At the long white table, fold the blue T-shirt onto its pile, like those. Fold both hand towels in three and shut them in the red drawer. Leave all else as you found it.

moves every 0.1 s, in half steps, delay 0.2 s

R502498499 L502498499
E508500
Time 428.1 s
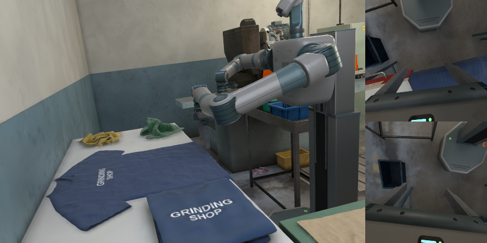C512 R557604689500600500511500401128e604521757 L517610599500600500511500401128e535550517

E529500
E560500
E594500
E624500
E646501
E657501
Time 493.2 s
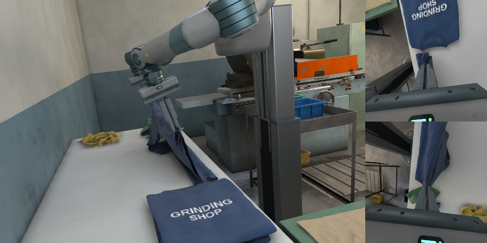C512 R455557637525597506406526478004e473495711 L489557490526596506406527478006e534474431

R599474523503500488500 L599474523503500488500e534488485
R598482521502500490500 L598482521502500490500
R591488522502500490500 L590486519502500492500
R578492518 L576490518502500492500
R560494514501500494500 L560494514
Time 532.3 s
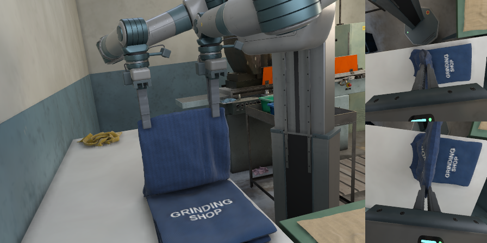C512 R467545457498600509522509403009e438483529 L520546469498600508522509403008e548477383

R514540450504500501500 L514542450504500501500
R514540450 L515540449504500501500
R514540450503500503500 L514540450504500501500
R514540450503500503500 L516540451504500501500
R514538453504500501500 L514540453504500501500
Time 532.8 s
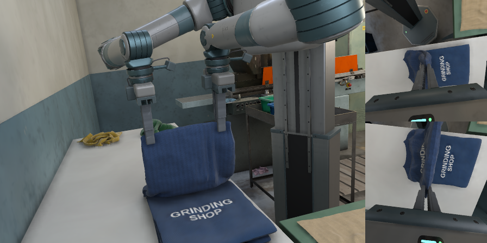C512 R470555445498599512522512403009e443489515 L522555457497599512522512403008e563483373

R513536457504500501500 L513536457504500501500
R512530464 L512530464
R509522473501500501500 L509522473503500503500
R507512484 L505514486
L503506494
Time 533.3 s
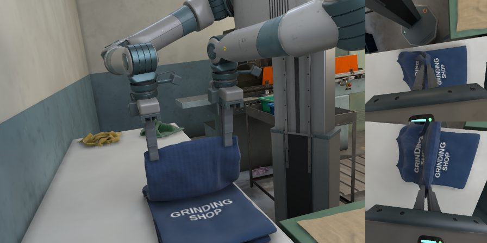C512 R472563436497599515522516404009e448492506 L524563448497599515522515404008e573486367

L503502500500500500500
L501498501
hold
L501498501
hold
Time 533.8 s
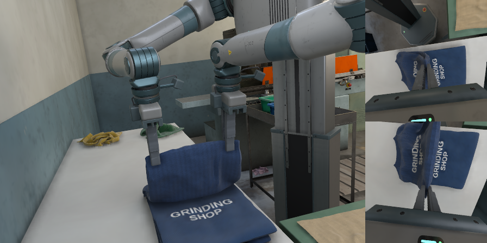C512 R473564434497599515522516404009e448492505 L525564446496599516522516404008e575487367

hold
R501498501
L500498503
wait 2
R503504494501500501500 L503504494
R504512487 L504512487
R505522474503500500500 L506522476503500500500
R507528466504500501500 L507528466
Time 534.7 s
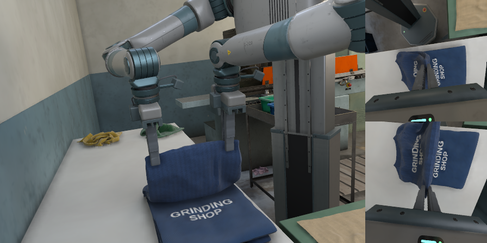C512 R473564434497599515522516404009e448492504 L524564446496599516522516404008e575487367

R509532459 L509534459504500501500
R510536454503500503500 L510536454504500501500e548506482
R511538453503500503500 L510538452e549504480
R513538452504500501500 L511538450504500501500e548502482
R511538453 L513538452504500501500
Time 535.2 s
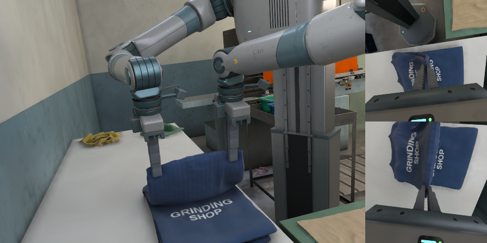C512 R474570427496598518522518404009e453494497 L526571439496598518522518404008e582489364

R511538453503500500500 L513540452504498501500
R511538453503500503500 L513538452503498503500
R513538452 L511538453503500503500
R514538450503500503500 L513538452503500503500
R513538452 L513538452
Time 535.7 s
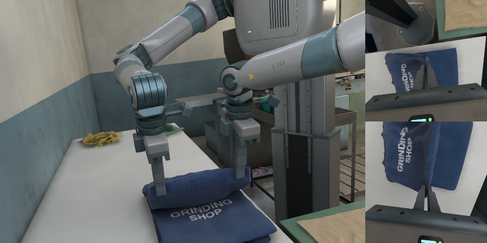C512 R476580416496598522522522405009e464498483 L528580428496598521522521405008e594490361

R513536452501500501500 L513538452503500500500
R511536450501500501500 L511536450503500500500
R513534449 L511534450
R513532449501500501500 L513534449503500503500
R514530450501500501500 L513530452
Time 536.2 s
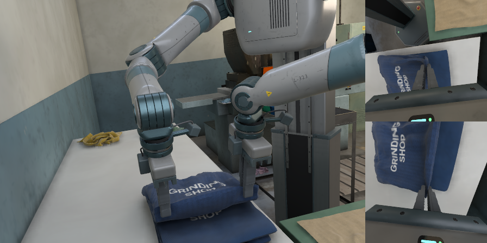C512 R478587406495597524521524405009e474499473 L530587419495597523522523405008e600491359

R513526454 L514528453e523498496
R513522460501498501500 L512522461501500501500
R509516473 L509516470
hold
hold
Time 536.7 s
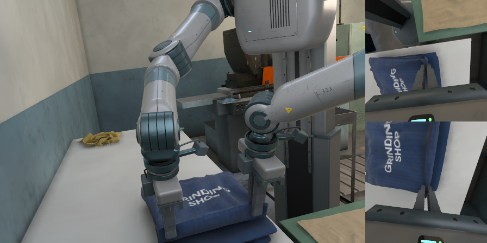C512 R481594395495597526521526406009e500497455 L533594407494597525521526406008e606492358

L500498500
hold
hold
hold
hold
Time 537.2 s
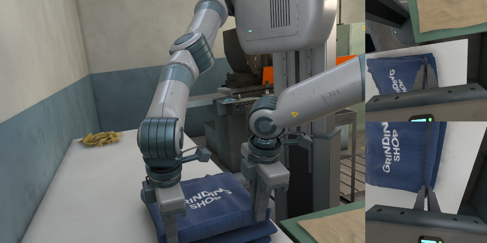C512 R481595393494597526522526406009e507496452 L533595406494597525521526406008e607492358

R503494508
hold
hold
hold
hold
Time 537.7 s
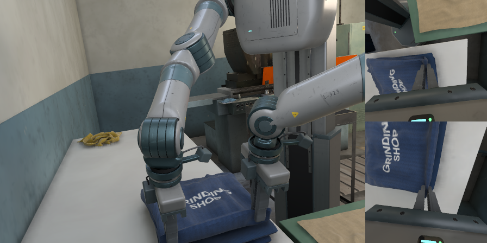C512 R481595393494597526522526406009e507496451 L533595406494597525521526406008e607492358

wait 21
R503494508500500500510 L500498503501500499511
hold
hold
R502496510
R502494510500500500520e494502503 L500496503499500501520
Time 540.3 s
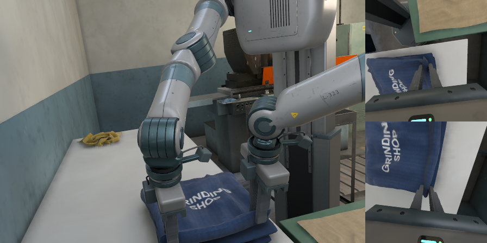C512 R481595393494597526522526406019e508495451 L533595406495596526521526406019e607492358

R502490510e486502506 L501492501
R502480504499500501500e462504514 L501484499497500500500
R503468500497500500500e446498523 L503472494
R505454494493500499500e426496529 L504458490494500497500
R505440494490502499500 L502442489493500499500
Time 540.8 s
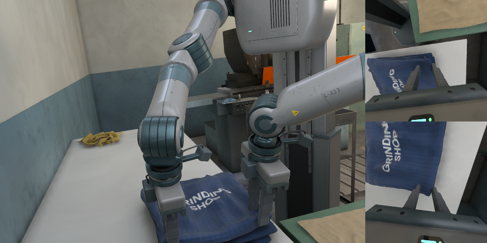C512 R481594392494596526522526406039e505496452 L533594405494597525521526406039e607491358

R504426496489502498500 L501428493490500499500
R502414504489500498500 L500418500487500499500
R502424510489500498500 L500428506
R500448511 L502452507493500499500
L500478506
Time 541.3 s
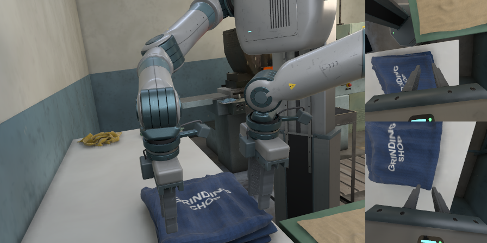C512 R482579391494598518521519404039e483493462 L534579403495598518522519404039e608483355

hold
hold
hold
hold
hold
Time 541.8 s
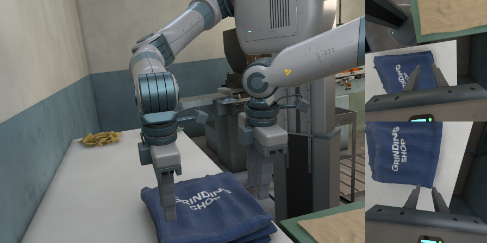C512 R482577392495598517521517404039e480492464 L534577404495598517522518404039e607482355

R499498507 L499496504
R499498507 L497496506
hold
R499498504
hold
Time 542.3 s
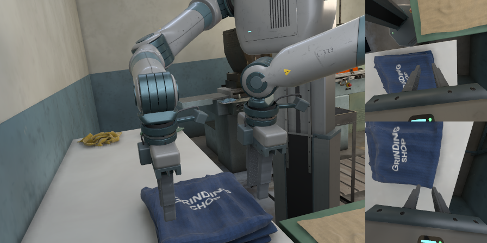C512 R481577392495598517521517404039e480492464 L533577404495598517522518404039e607482355

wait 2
R493494519500498500500 L502498504500498500500
R487490534499496499503 L503498503499496499503
R475484559496494499500 L504496504497494500500
R470480576494494497500 L504494504496492499500
R465478590493494496500 L506494503496490499500
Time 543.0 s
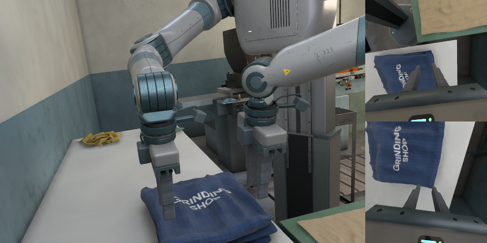C512 R480576395495599516523517404042e474493469 L533577404495598517523517404042e607482355

R463476600493492496500e415510604 L507494501497488497500
R463476603493492496500 L508494500497488497500
R466478606493490496503 L510494501497488497503
R466480606493492496500 L509494503496488499500
R468482607493490496500 L507494501496488499500
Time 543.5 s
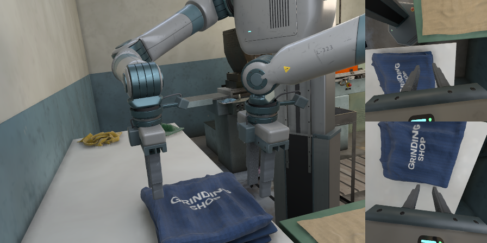C512 R473572413496599510528511405042e456494491 L535576404495599514530515406045e608482355

R471484607493492496500 L507492501496488499500e496494499
R473486607493490496500 L507492501497488497500
R478488608494492495500 L507492501497488497500
R481490608494490495503 L507494501497488497503
R483494608494488495500 L508494500496488499500
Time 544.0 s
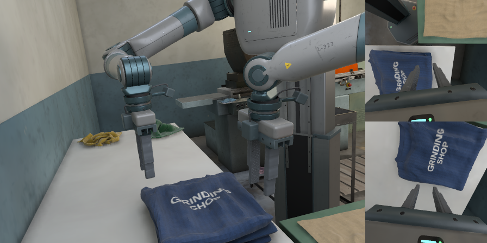C512 R466569434497600504535505406045e444493516 L536575404496599511538512408045e608481354

R486496608494484497500 L508494500496488499504
R486498611497478497500 L508494500496488499500
R489498611499472499500 L508494500497488497506
R488498612501468499500 L510494501497488497500
R489498611500464500503 L510494501497488497500
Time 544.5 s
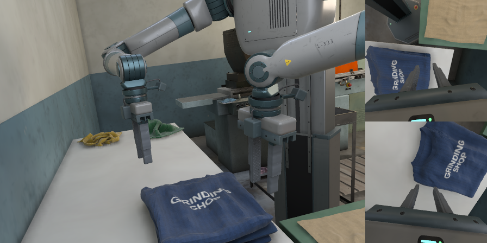C512 R463568456500600500545500411048e439490540 L537574403496600508546509412051e609481354

R489498611501464501500 L510494501496490499500
R491498612501466501500 L508494500494490497500
R495500611501474499500 L508494500496488499500
R498500610501484499503 L508494500497488497503
R503502610 L510494498497488497500
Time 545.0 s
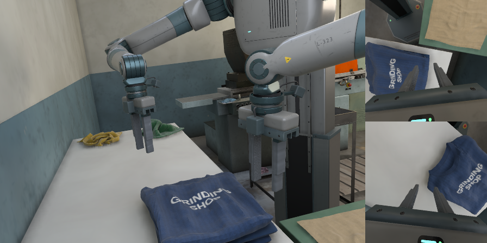C512 R460568479499600500565500424051e439485562 L539573403497600505553506416051e608481354

R510500609 L510494498497488497500
R519502608 L510492498496488499500
R527504608 L511492500496488499500
R533504608 L511494500496488499500
R539506608 L511494500497488497500
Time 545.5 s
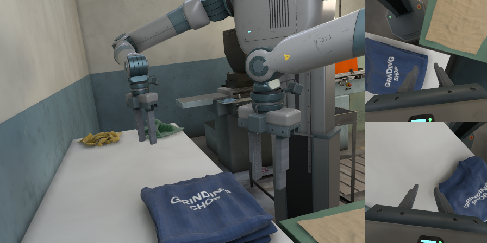C512 R461568501500600500569500427054e443479583 L540572403498600503561503421054e609481354

R540506603 L508494500497490497500
R542506595 L508494500497490497500
R538504580 L507496498496492499500
R532502563 L506496500497492500500
R520500538
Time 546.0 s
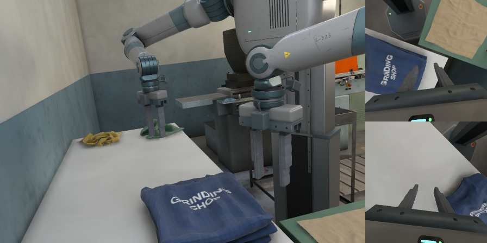C512 R468570521500600500569500427054e449474598 L542571403500600501566501425054e609481354

L503498500500498500500
hold
hold
hold
hold
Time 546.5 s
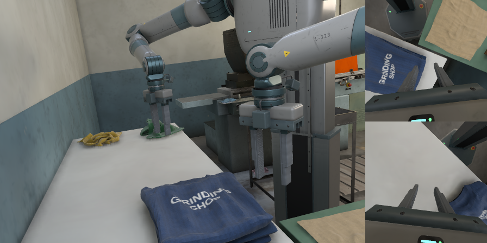C512 R472570529500600500569500427054e453470605 L542571403500600500569500427054e609481354

hold
hold
R506500497 L506500497
R507500496
L506500497
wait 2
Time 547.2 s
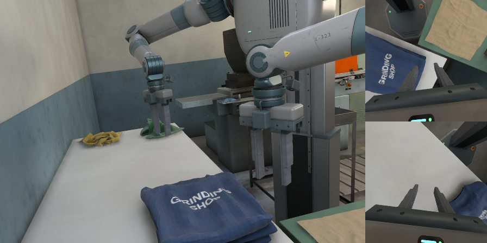C512 R472571528500600500569500427054e452471604 L543571402500600500569500427054e609481354

hold
B499498499
L503498500 B498492495
B495484490
B493475485
B490467480
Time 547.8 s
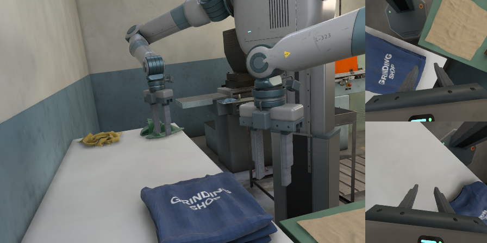C512 R472570530500600501568501427054e452471609 L541571404500600500568500427054e606481357

B488459475
B485452471
B483446467
B481442464
B480438461
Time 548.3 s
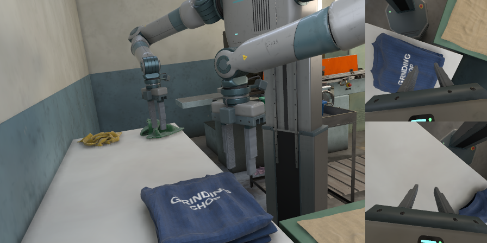C512 R466570555500600501563500422054e452471633 L526571424500600500562500422054e588481371

B479434459
B478431458
B477429457
B476429456
B476430456
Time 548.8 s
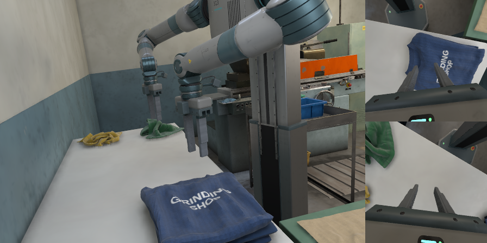C512 R459571609500600500550500413054e458471693 L498571470500600500550500413054e548481413

B477431457
B479433459
B480437461
B481442464
B483447467
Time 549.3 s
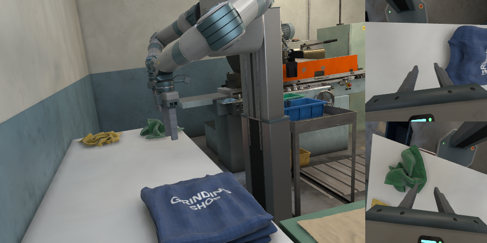C512 R461571664500600500536500407054e472471745 L478570520500600499536499407054e519481454

B485453471
B488460475
B490467480
B493475485
B495483490
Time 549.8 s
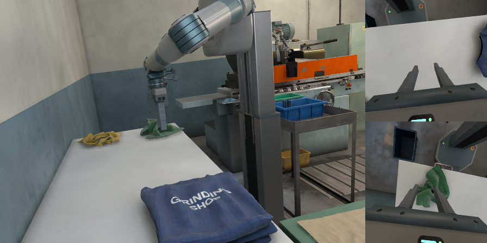C512 R467571701500600500526500403054e486471778 L469570556500600499526499403054e504481484

B498492494
hold
hold
hold
hold
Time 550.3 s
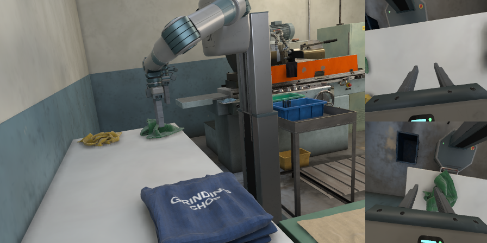C512 R469571709500600500523500403054e489471784 L467571565500600499523499403054e501481490

hold
E496501
R502498499 L502498499 E479506
E455512
E439516
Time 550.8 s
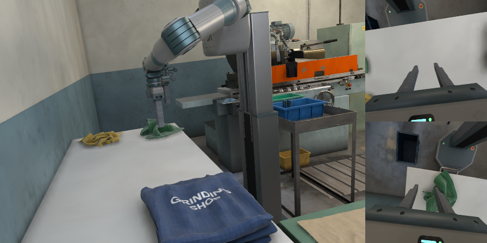C512 R469571709500600500523500403054e489471785 L467571565500600499523500403054e501481490

E444515
hold
hold
hold
hold
